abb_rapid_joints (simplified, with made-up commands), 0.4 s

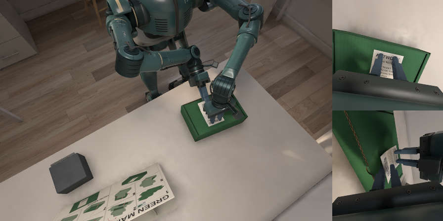R joints 105 12 -116 118 -142 88 31, 488 -19 97, 85 -4 -53, 53 -3 85, 14. L joints 103 -1 -109 57 -77 75 53, 581 -24 89, 18 -1 -98, -4 -100 0, 24. Torso joints 274. Base. Camera 772 -330 836, -39 16 -91, 43 90 -2
T_ROB_R: MoveAbsJ [105.4,12.0,-116.2,118.4,-142.0,87.5,30.9], v10, fine, tool0;
T_ROB_R: g_MoveTo 14.0;
T_ROB_L: MoveAbsJ [102.7,-0.7,-109.1,56.7,-76.8,75.3,52.9], v10, fine, tool0;
T_ROB_L: g_MoveTo 24.2;
Set_torso [273.5];
Set_base [0.0,0.0,0.0];

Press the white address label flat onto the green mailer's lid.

T_ROB_R: MoveAbsJ [106.5,10.9,-113.6,124.8,-139.3,93.9,34.0], v100, fine, tool0;
T_ROB_R: g_MoveTo 27.0;
T_ROB_L: MoveAbsJ [102.3,-0.9,-109.2,56.5,-76.9,75.2,52.8], v10, fine, tool0;
T_ROB_L: g_MoveTo 24.3;
